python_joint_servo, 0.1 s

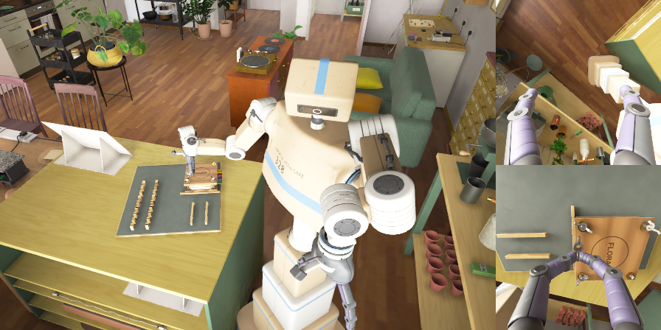R joints 6 28 28 80 65 -113 23, 235 -606 145, 0 0 -100, -51 -86 0, 0, tips 0 -8 146, 0 7 147. L joints 157 2 127 76 84 72 -57, 339 423 615, 0 0 -100, 0 -100 0, 126, tips 0 75 146, 0 -74 147. Torso joints 747. Base. Camera 650 664 1241, -39 -67 -63, -86 51 -1
right.servo_j([0.113, 0.496, 0.495, 1.398, 1.139, -1.978, 0.408])
right.gripper.move(0.000)
right.move_thumb(0.000, -0.008, 0.146)
right.move_index(0.000, 0.007, 0.147)
left.servo_j([2.734, 0.030, 2.213, 1.328, 1.474, 1.264, -0.993])
left.gripper.move(0.126)
left.move_thumb(0.000, 0.075, 0.146)
left.move_index(0.000, -0.074, 0.147)
torso.move(0.747)
base.move(0.000, 0.000, 0.000)

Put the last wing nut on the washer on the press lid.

right.servo_j([0.111, 0.496, 0.497, 1.399, 1.140, -1.979, 0.406])
right.move_thumb(0.000, 0.000, 0.141)
right.move_index(0.000, -0.006, 0.140)
left.servo_j([2.737, 0.025, 2.208, 1.333, 1.477, 1.262, -0.995])
base.move(0.019, 0.017, -0.113)
